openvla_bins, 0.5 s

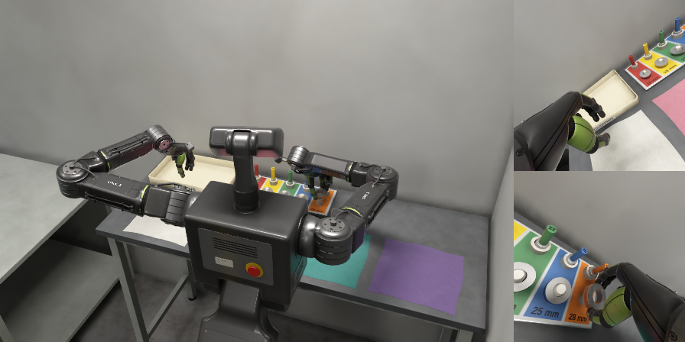R 227 76 1808, 20 87 44, 60 -47 65, 43, tips 16 18 124, 24 76 125, 7 76 125, -10 42 56, -22 42 51. L -254 -2 1793, 5 82 57, -37 55 -75, 29, tips 15 -25 125, 24 -68 125, 6 -69 126, -10 -40 66, -21 -39 60. Base. Camera 1172, -5 -82 -57

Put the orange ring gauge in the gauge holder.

127 132 131 128 128 128 75 128 128 128 128 128 128 128 128 128 128 128 128 128 128 128 128 128 128 128 128 128 77 128 128 128 128 128 128 128 128 128 128 128 128 128 128 128 128 128 128
